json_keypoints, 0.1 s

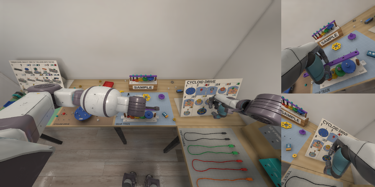R 465 -366 212, 0 0 -100, 100 1 0, 11, tips 24 36 133, 26 80 135, 9 54 93. L 465 71 127, 0 1 -100, -97 -24 0, 1, tips 24 -42 133, 28 -72 135, 9 -56 78. Base. Head 9 50. Camera 124 12 710, 64 10 -76, 15 -99 0
{"right": {"points": [465.2, -367.0, 332.4, 450.0, -366.6, 212.4, 480.7, -366.4, 212.4], "thumb": [23.6, 36.1, 133.0], "index": [26.1, 80.1, 135.2], "middle": [8.9, 54.4, 92.8]}, "left": {"points": [465.4, 70.7, 247.3, 454.8, 68.7, 127.3, 475.5, 73.8, 127.3], "thumb": [23.9, -41.8, 132.7], "index": [27.6, -71.6, 135.4], "middle": [8.7, -55.6, 78.3]}, "base": [0.0, 0.0, 0.000], "head": [0.150, 0.871]}

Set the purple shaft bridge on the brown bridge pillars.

{"right": {"points": [464.9, -366.9, 332.3, 449.6, -366.5, 212.3, 480.5, -366.3, 212.3], "thumb": [23.7, 35.9, 133.0], "index": [26.0, 80.3, 135.5], "middle": [8.9, 54.4, 92.9]}, "left": {"points": [465.3, 71.3, 223.2, 455.4, 69.4, 103.2, 474.8, 74.1, 103.2], "thumb": [24.9, -49.6, 129.7], "index": [28.9, -63.6, 130.5], "middle": [8.7, -55.2, 79.0]}, "base": [0.1, -0.1, 0.000]}
